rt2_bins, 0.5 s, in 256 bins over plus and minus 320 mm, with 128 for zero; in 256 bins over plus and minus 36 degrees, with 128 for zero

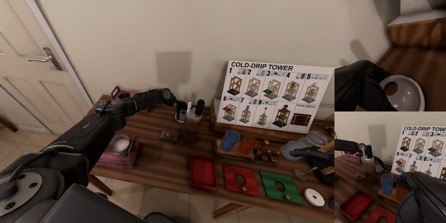R 369 -264 243, -26 59 -76, 92 40 0, 81, tips 13 -23 96, 18 101 97, 3 102 98, -11 102 95, -24 98 78. L 663 144 25, -14 -31 -94, -91 42 0, 80, tips 13 9 104, 18 -82 106, 3 -84 105, -11 -83 102, -24 -83 88. Base. Head 22 45. Camera 128 30 597, 65 27 -71, 38 -93 0

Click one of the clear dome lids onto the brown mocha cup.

0 128 128 128 128 128 128 0 128 128 128 128 128 128 128 128 128 128 128 128 128 128 128 128 128 128 128 128 128 58 128 123 129 128 130 129 128 129 128 128 130 128 128 129 128 128 128 128 128 128
